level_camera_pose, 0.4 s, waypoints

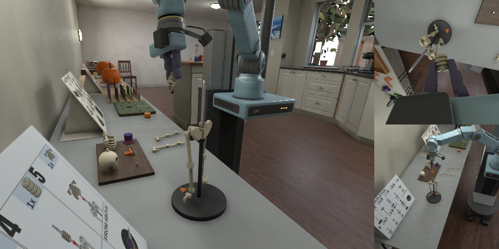R -25 41 512, 12 97 -23, -62 25 74, 20. Camera 363, 1 31 95, 100 -2 0
R494510378512597477438525574020

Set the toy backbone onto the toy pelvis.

R501504371524594474480531593000
